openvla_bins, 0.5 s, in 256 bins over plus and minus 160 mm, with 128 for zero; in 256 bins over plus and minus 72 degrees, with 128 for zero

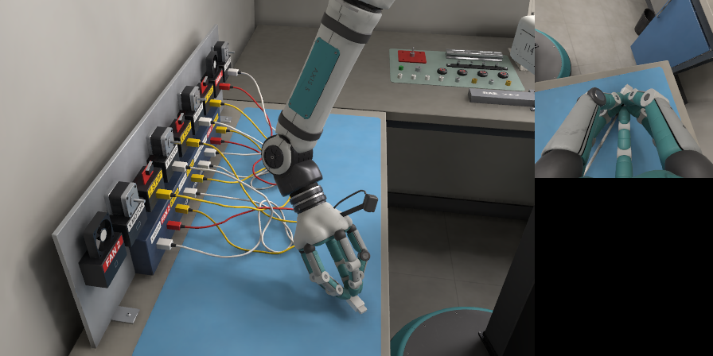R 136 186 839, 41 91 -10, -91 39 -14, 7, tips 0 -12 145, 10 -3 144, 7 9 145, -6 10 145, -11 -4 145. Camera 688, -1 -81 -59

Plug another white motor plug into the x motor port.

121 123 122 126 131 131 0 128 128 128 128 128 128 128 128 128 128 128 128 128 128 128
